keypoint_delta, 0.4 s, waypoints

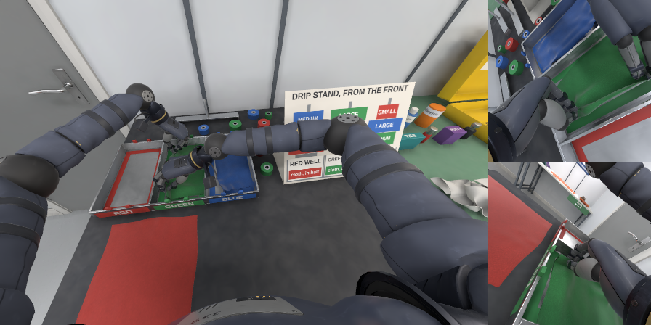R -226 476 290, -30 95 -4, -94 -31 -14, 0, tips 17 63 118, 21 74 125, 4 79 124, -13 72 122, -28 75 109. L -262 473 459, -30 95 -4, -94 -31 -14, 0, tips 15 -33 123, 21 -41 122, 4 -44 124, -13 -47 122, -28 -49 109. Base. Head -8 50. Camera 506, 0 77 64, 100 0 0

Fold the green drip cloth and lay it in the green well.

R497503499t501505498i499488498m500499500r500500500l500500500 L497503499501499501501499501t502486495i499506497m501503498r500500500l500500500 B500500500
